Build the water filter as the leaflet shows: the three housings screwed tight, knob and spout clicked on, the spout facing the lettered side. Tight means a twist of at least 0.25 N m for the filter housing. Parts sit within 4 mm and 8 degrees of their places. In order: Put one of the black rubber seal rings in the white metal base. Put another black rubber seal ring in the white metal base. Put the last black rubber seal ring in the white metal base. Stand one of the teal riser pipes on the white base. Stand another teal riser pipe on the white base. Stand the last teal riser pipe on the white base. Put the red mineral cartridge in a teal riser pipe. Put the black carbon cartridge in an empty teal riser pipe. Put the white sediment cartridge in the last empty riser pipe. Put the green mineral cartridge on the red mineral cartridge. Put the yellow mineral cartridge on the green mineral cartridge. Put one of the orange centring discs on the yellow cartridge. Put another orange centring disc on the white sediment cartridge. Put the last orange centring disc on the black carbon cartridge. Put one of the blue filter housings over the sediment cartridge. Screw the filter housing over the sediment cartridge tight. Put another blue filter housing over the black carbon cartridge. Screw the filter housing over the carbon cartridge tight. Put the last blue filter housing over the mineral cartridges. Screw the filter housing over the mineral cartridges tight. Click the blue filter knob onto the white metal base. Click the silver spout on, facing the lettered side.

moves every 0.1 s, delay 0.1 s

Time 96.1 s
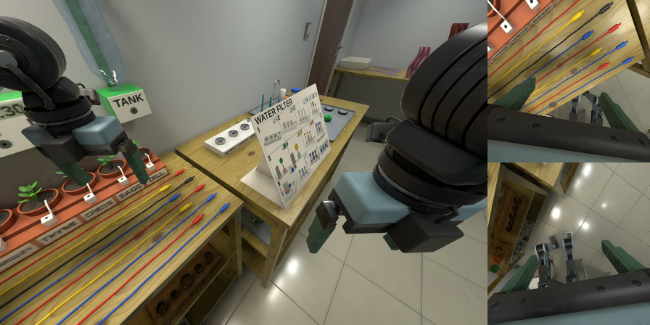C541 R534565275500600500600500503110e609528277 L429563306501600500600499504110e368522258 E498541

hold
R500498500e498503502 L500498500e500503502
R500493500e496508506 L500492500e500507505
R500486500e493507508 L500485500e500506506
R500480500501500500500e492501507 L500480500501500500500e502500506
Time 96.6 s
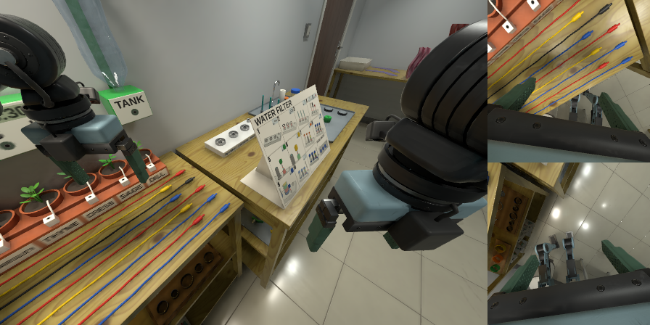C541 R534565275500600500600500503110e608532278 L429562306501600500600499504110e368525260 E498541

R500475500e491496506 L500475500e503495506
R500472499e491492505 L500472499e504492505
R500477500e494490502 L500476500e504490504
R500479500e495489501 L500479500e503489503
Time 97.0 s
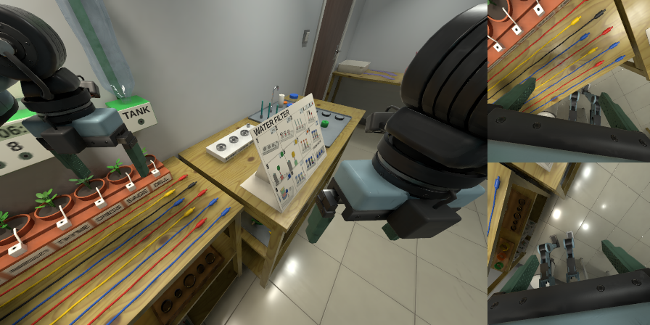C541 R534563277500600501600500503110e605539284 L429560308501600501600499504110e369533265 E498541

R500479500e495487500 L501478500e503486501
R500481500e496488499 L500480500e503486501
R500480500e496486498 L500480500e503486500
R500478500501500500500e498483497 L500479500501500500500e503484499
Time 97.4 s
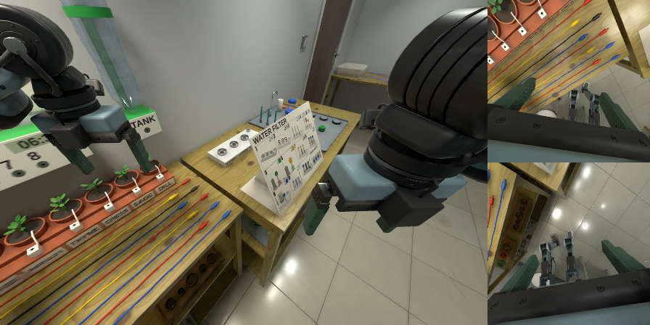C541 R534564281500600500600500503110e603544287 L428561312501600501600499504110e371537269 E498541

R500480500e499482496 L500480500e503486499
R500482499e500483495 L500482499e504488500
R500482500e500482494 L500482500e505487499
R500485501499500500500e502483492 L500485501499500500500e505487498
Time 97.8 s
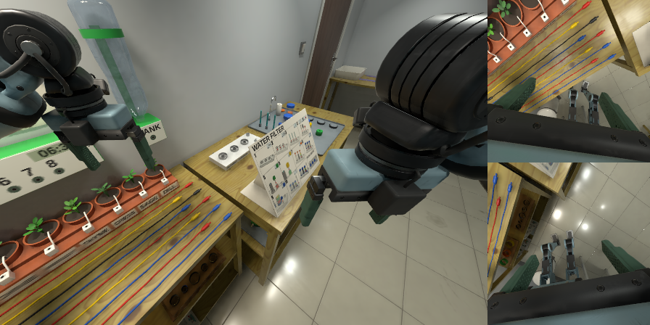C541 R534564285500600501600500503110e602546289 L428562316501600502600499504110e372541273 E498541

R500490501e503486490 L500492501e504490497
R500497501499500500500e502494494 L500500501499500500500e504499499
R500501500 Le502504501
R500502500
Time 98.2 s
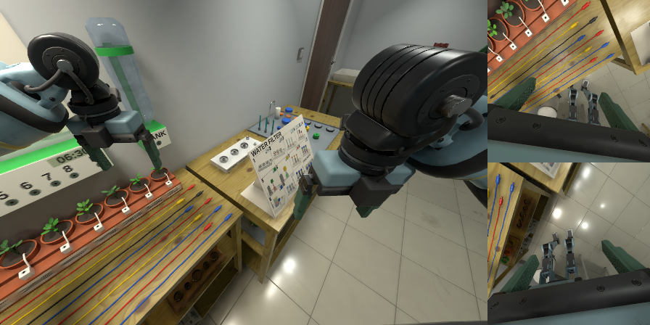C541 R534570290500600499600500503110e602549291 L428568321501600500600499504110e373545276 E498540

hold
hold
hold
B500499500
B501497500
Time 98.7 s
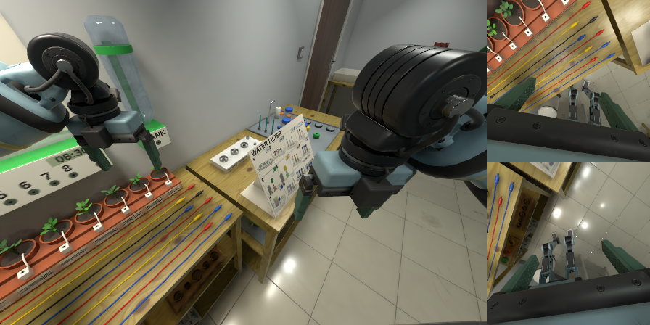C541 R534569290500600500600500503110e602549291 L428567321501600500600499504110e374546276 E498541

B503494500
B504491500
B505488500
B506485499
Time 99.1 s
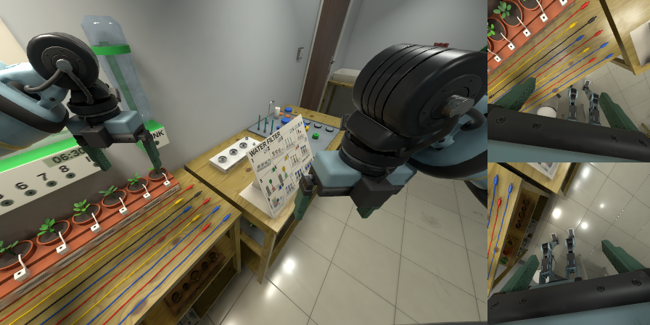C541 R534569290500600500600500503110e603549291 L428567321501600500600499504110e374546276 E498541

B506482499
B507480500
B509478500
L501500500 B510476499
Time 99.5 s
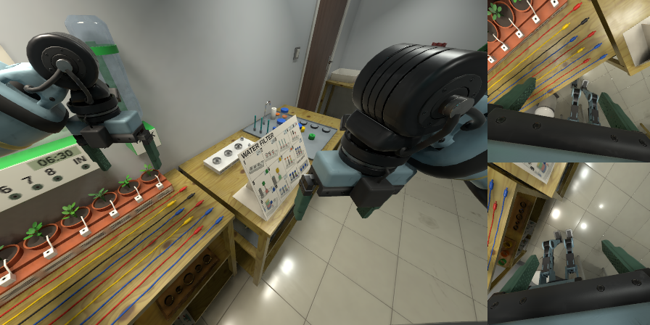C541 R534569290500600500600500503110e603549291 L428567321501600500600499504110e374546276 E498541

B510474499
B511471499
B512469499
B513468499
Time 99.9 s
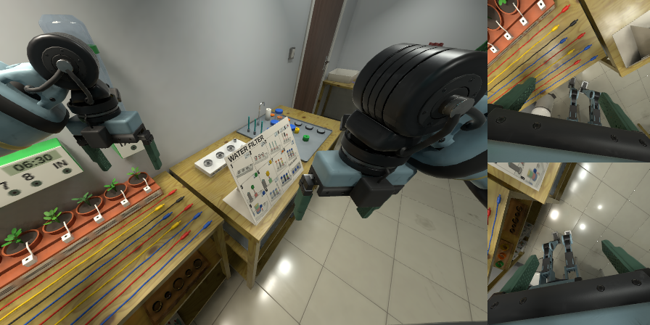C541 R534569290500600500600500503110e603549291 L428567321501600500600499504110e374546276 E498541

B513467499
B513465499
B514463500
B515462500
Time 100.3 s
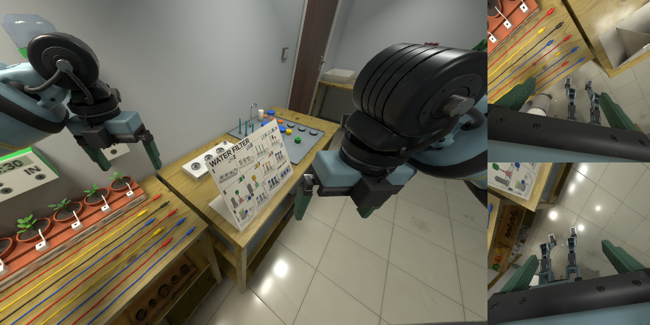C541 R534569290500600500600500503110e603549290 L428567321501600500600499504110e374546276 E498541

B515462499
B515462498
B515461499
B515461499
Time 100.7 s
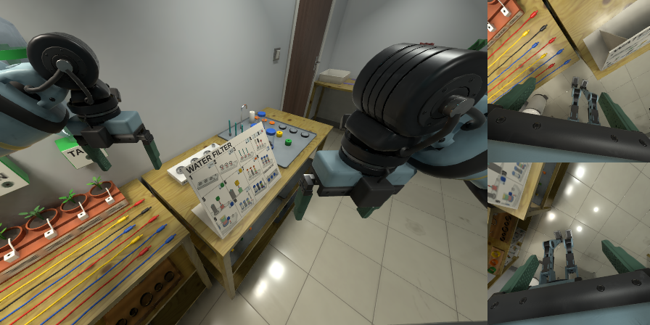C541 R534569290500600500600500503110e602549290 L428567321501600500600499504110e374546276 E498541

B515461499
B516461499
B516461499
B515462499
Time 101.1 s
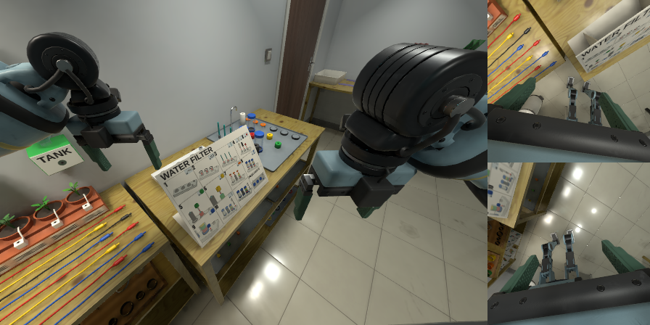C541 R534569290500600500600500503110e602549291 L428567321501600500600499504110e374546276 E498541

B514463499
B514463499
B514465499
B513466499
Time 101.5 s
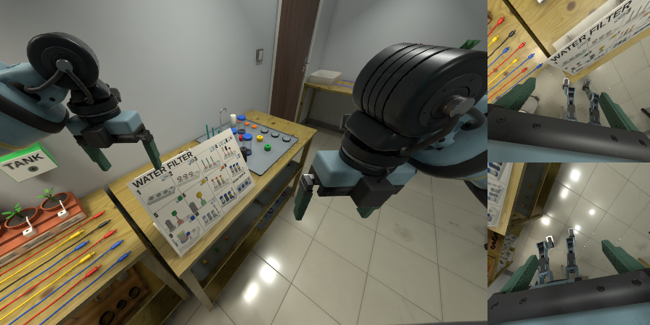C541 R534569290500600500600500503110e602549291 L428567321501600500600499504110e374546277 E498541

B512468499
B512470500
B511472500
B510473499
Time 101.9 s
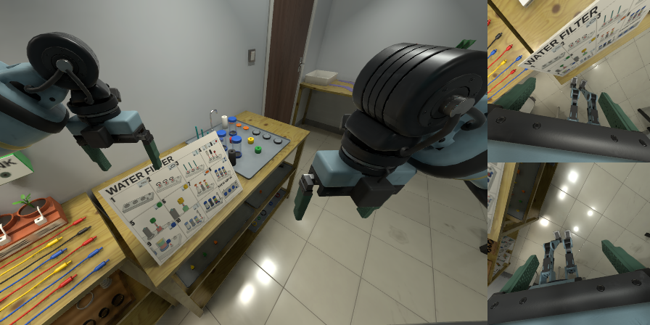C541 R534569290500600500600500503110e602549291 L428567321501600500600499504110e373546276 E498541

B509475499
B509478499
B508481500
B507483500
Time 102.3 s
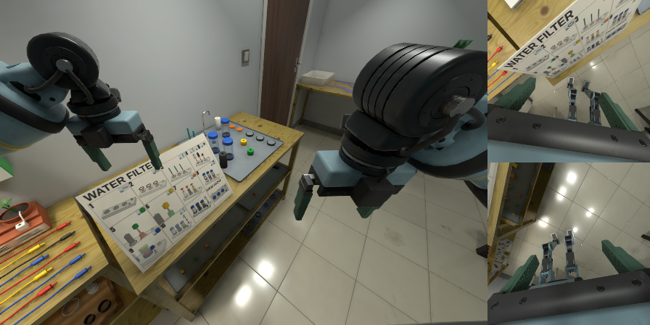C541 R534569290500600500600500503110e602549291 L428567321501600500600499504110e373546276 E498541

B506486500
B504488499
B503491499
B502494500
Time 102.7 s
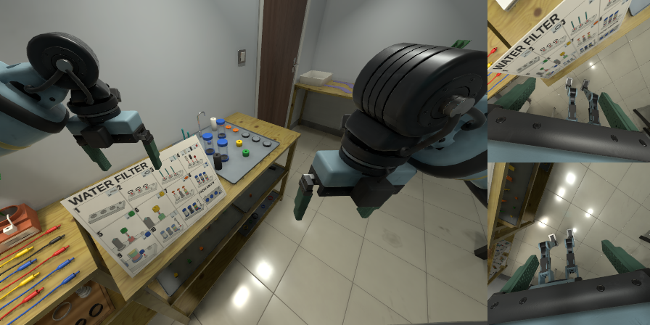C541 R534569290500600500600500503110e602549290 L428567321501600500600499504110e374546276 E498541

B502497500
B502498500
B505497500
B512494500
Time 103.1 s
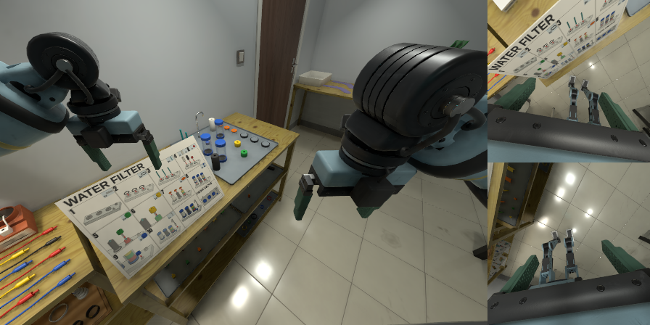C541 R534569290500600500600500503110e603549291 L428567321501600500600499504110e374546276 E498541

B519490499
B526487499
B532484499
B538481498
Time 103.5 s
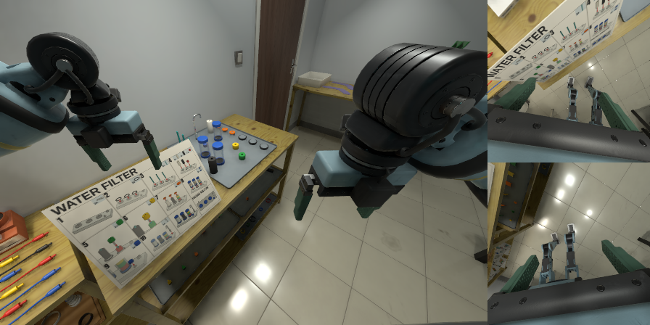C541 R534569290500600500600500503110e603549291 L428567321501600501600499504110e374546277 E498540

L500500501 B543478498
B548476498
B552474498
B555472498
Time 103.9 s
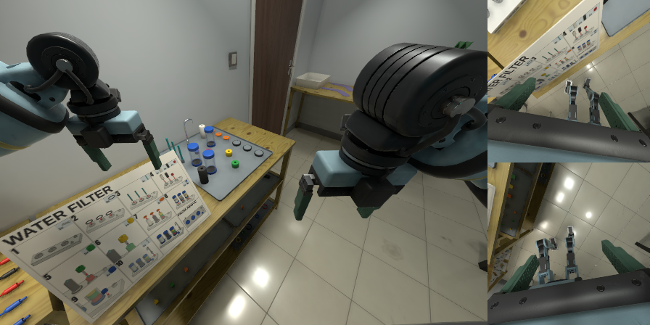C541 R534569290500600500600500503110e603549291 L428567321501600501600499504110e374546277 E498540

B558471498
B561470498
B562469497
B563468497
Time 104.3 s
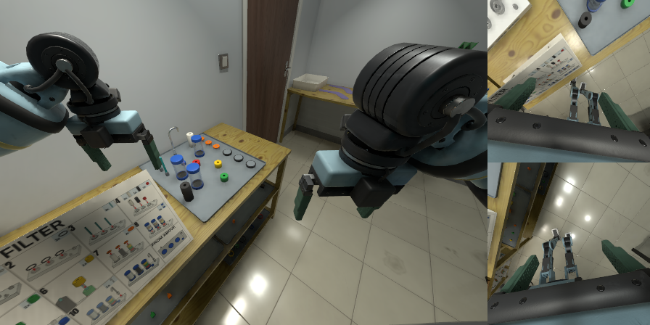C541 R534569290500600500600500503110e602549291 L428567321501600501600499504110e374546277 E498541

B563468497
B563468498
B561469498
B559470498
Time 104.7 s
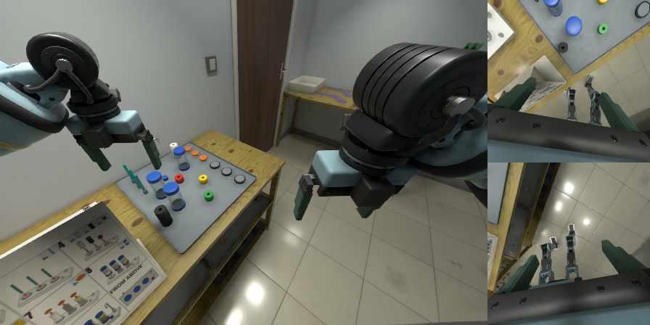C541 R534569290500600500600500503110e602549291 L428567321501600500600499504110e374546276 E498541

B556472498
B553474498
B548476498
B544478498
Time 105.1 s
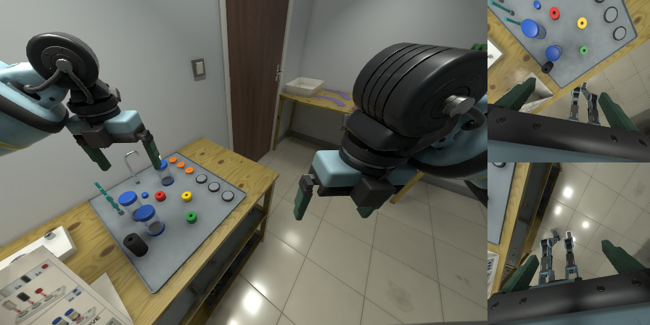C541 R534569290500600500600500503110e602549290 L428567321501600500600499504110e373546276 E498541

B539480498
B533483498
B527486499
B521490500
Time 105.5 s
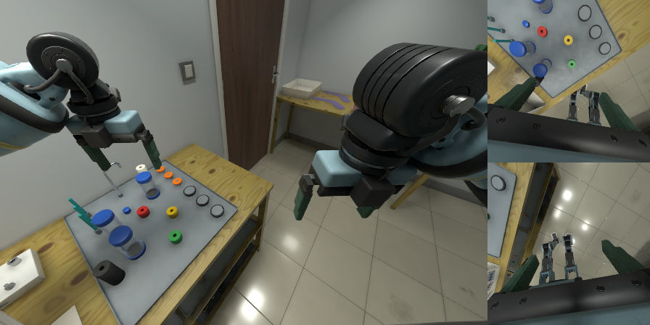C541 R534569290500600500600500503110e602549290 L428567321501600500600499504110e373546276 E498541

B514493500
B507496499
hold
hold
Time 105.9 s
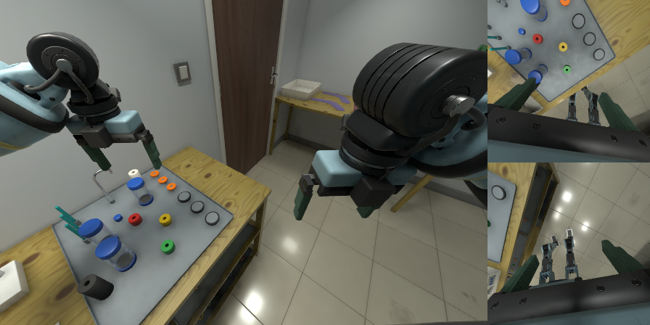C541 R534569290500600500600500503110e602549290 L428567321501600500600499504110e374546276 E498541

hold
hold
hold
hold
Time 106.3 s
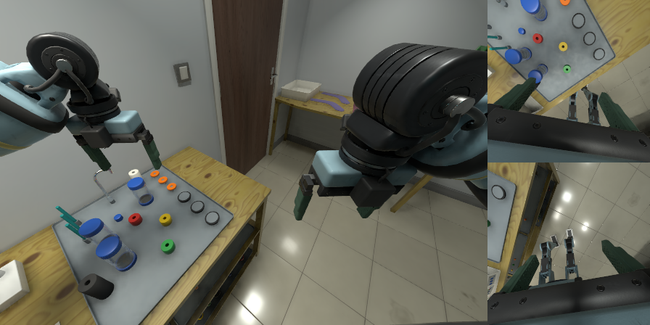C541 R534569290500600500600500503110e603549291 L428567321501600500600499504110e374546276 E498541

hold
hold
E507500
E527500
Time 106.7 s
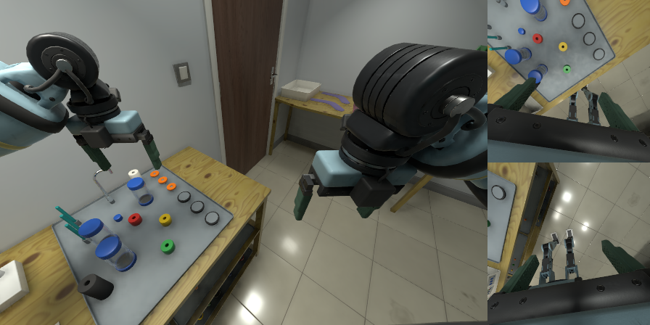C541 R534569290500600500600500503110e603549291 L428567321501600500600499504110e374546277 E498541

E558499
E592498
E620498
E639497
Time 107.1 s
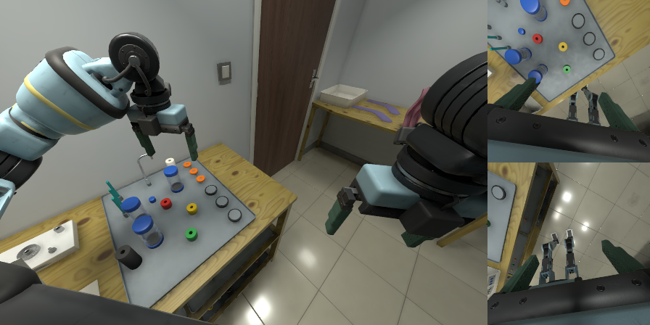C541 R549569277500600500597500476110e615549260 L455567335501600500597499477110e391546306 E513540

E646497
E642497
E626498
E600498
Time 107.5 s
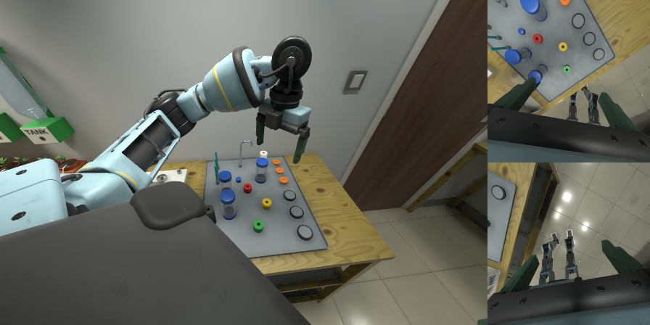C540 R568569235500600500565500424110e612549182 L525567337501600499566499425110e457546351 E549540

E566499
hold
hold
hold
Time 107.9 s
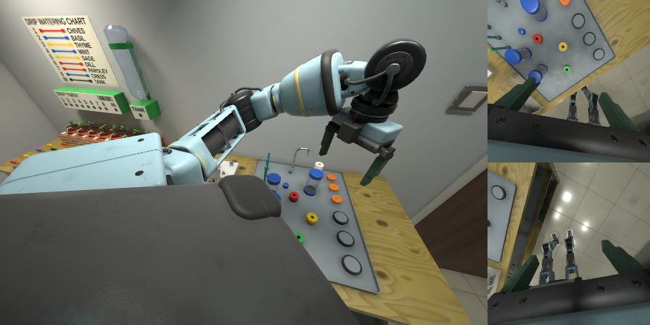C540 R567570214500600500541500409110e594549151 L555568323501600499542499409110e494546357 E565539

hold
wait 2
L501502500500500500463
L506510502500499500500e500499500
L512520505500497500500e498498501
